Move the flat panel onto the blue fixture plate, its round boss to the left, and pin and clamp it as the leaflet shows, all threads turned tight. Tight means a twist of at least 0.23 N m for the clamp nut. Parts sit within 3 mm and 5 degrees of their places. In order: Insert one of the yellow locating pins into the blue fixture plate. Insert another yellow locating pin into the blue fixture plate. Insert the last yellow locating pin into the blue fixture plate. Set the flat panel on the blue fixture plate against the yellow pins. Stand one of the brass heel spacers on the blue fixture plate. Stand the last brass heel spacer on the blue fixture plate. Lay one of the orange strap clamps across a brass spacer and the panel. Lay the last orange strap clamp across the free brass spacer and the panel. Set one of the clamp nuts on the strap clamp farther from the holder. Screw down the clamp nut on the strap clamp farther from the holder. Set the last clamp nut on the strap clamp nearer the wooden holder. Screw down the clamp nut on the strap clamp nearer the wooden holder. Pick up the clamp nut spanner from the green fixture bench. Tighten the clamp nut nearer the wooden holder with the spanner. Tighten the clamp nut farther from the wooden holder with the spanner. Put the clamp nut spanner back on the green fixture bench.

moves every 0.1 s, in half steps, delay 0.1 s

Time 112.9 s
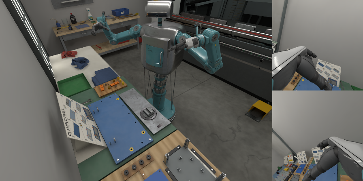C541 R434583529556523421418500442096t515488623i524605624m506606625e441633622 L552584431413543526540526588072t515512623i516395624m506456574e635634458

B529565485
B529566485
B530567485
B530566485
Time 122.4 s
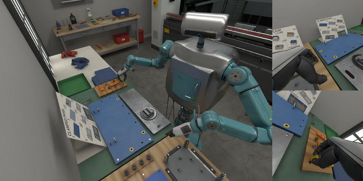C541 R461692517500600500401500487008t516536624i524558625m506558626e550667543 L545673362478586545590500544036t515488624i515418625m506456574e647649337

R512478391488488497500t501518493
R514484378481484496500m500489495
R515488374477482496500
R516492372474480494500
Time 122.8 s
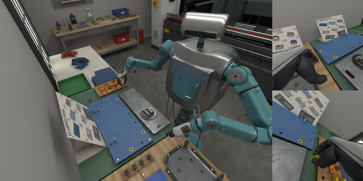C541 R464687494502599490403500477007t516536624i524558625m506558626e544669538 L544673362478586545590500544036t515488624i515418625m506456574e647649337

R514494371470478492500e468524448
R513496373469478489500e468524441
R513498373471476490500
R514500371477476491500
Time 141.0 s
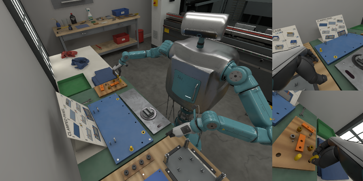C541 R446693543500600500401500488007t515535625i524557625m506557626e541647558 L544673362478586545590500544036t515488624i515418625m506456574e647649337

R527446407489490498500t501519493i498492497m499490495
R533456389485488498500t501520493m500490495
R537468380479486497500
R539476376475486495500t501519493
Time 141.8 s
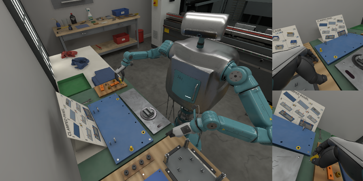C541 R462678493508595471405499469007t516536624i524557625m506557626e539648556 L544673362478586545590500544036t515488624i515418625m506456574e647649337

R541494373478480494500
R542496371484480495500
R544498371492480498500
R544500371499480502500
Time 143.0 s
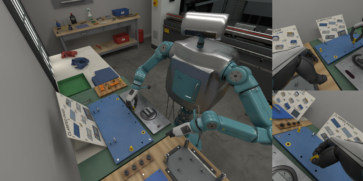C541 R490681416506599487424496435006t515536624i524557625m505557625e507665508 L544673362478586545590500544036t515488624i515418625m506456574e647649337

R549528387512488514500
R542532402508490510500
R533536422503492507500
R525536443501494503500 L500500500
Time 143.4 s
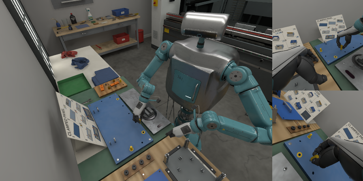C541 R499687393498600497430496429006t515536624i524557625m505557625e510667482 L544673362478586545590500544036t515488624i515418625m506456574e647649337

R516532461499496502500
R509524477
R503514490
R501506498500500500500t499512496i498495498m500491496
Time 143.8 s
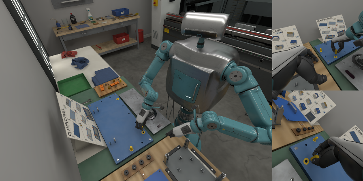C541 R502693386496600497431495427006t515536624i524557625m505557625e513668475 L544673362478586545590500544036t515488624i515418625m506456574e647649337

hold
R500500500
hold
hold
R505504499501500498500
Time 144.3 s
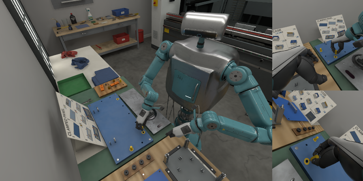C541 R502694386496600497431495427007t515535624i524557625m506557625e514668475 L544673362478586545590500544036t515488624i515418625m506456574e647649337

R509510496503500499500
R509516496503500499500
R504520498
R501522498
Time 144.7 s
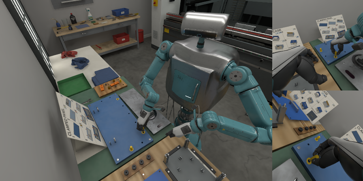C541 R504696385497600498431497427007t515535624i524557625m506557625e515669474 L545673362478586545590500544036t515488624i515418625m506456574e647649337

R500522500
R502520501
R500514500
R500506500t498513495
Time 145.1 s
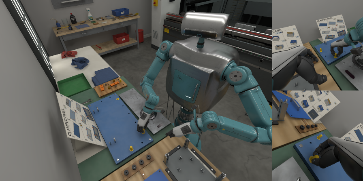C541 R504700385497600498431497427007t515535624i524557625m506557625e516670475 L544673362478586545590500544036t515488624i515418625m506456574e647649337

R500502500
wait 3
Rt499510497i499496499m500493497
Rt500503499i500499500m500498499
R500500500t500499500i500501500m500501500
Rt500499500i500501500m500501500
Rt500498500i500502500m500502500
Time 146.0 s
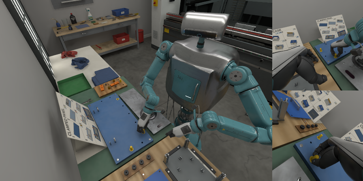C541 R504701385497600498431497427010t515533624i524558625m506558626e516670475 L544673362478586545590500544036t515488624i515418625m506456574e647649337

Rt500498500i500502500m500502500
Rt500494500i500506500m500507500
Rt500493500i500509500m500510500
Ri500507500m500507500
Rt501497500m501503500
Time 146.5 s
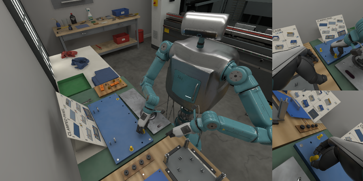C541 R504701385497600498431497427025t514527624i524566625m506567626e516670475 L544673362478586545590500544036t515488624i515418625m506456574e647649337

hold
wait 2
R500498500
R500496500
R500488500e489494498
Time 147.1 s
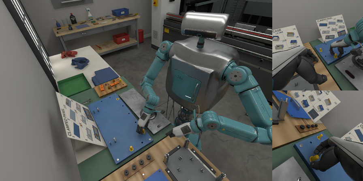C541 R504701385497600498431497427028t515525624i524568625m507568626e516670475 L544673362478586545590500544036t515488624i515418625m506456574e647649337

R499476502
R495464504
R492456509501502498500
R474458531499508497500
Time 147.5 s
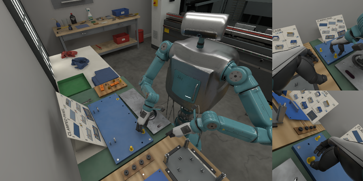C541 R503695386497600498431497427028t515525624i524568625m507568626e514668474 L544673362478586545590500544036t515488624i515418625m506456574e647649337

R454466558496514495500
R438476589491522492500
R429482607488526488500
R428488620483532485500e490498622
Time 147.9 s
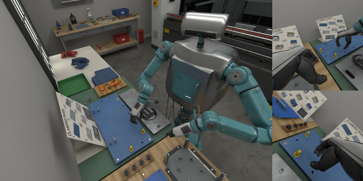C541 R493688399501600494423497436028t515525624i524568625m507568626e510668483 L544673362478586545590500544036t515488624i515418625m506456574e647649337

R431492624477534484500
R436494627473538484500
R439496629473540484500
R443498631475542487500
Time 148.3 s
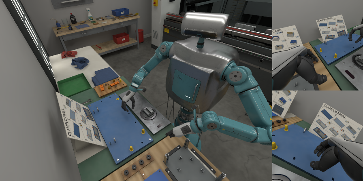C541 R479686425509596475409497459028t515525624i524568625m507568626e511667511 L544673362478586545590500544036t515488624i515418625m506456574e647649337

R446500631477544491500
R450502631484544495500
R454502631494546499500
R457502630504546500500
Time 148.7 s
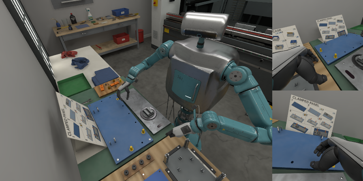C541 R467686455502591458400499493028t515525624i524568625m507568626e525660540 L544673362478586545590500544036t515488624i515418625m506456574e647649337

R460502630514546499500
R463504629523546497500
R467504629529544494500e506476525
R471506631532542489500e496472523
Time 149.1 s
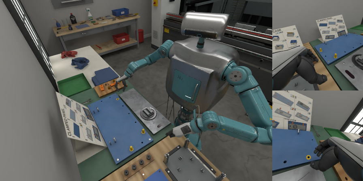C541 R459686482492596472403499525028t515525624i524568625m507568626e530655548 L545673362478586545590500544036t515488624i515418625m506456574e647649337

R472508632533540487500e493474519
R475510632529538487500e500478516
R480512628526534488500e506480517
R488514618521528489500e512486514
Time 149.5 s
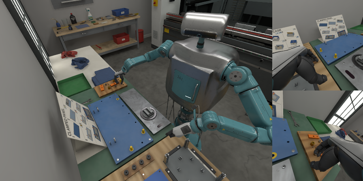C541 R454688510496600492413500549028t515525624i524568625m507568626e531650552 L544673362478586545590500544036t515488624i515418625m506456574e647649337

R491516604514524492500e518494513
R495516586509518493500
R498516566505512496500
R498514543503506499500
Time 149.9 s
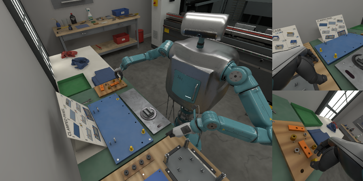C541 R453690528500600499420501560028t515525624i524568625m507568626e533649554 L544673362478586545590500544036t515488624i515418625m506456574e647650337

R499512525502504501500
R500508512
hold
hold
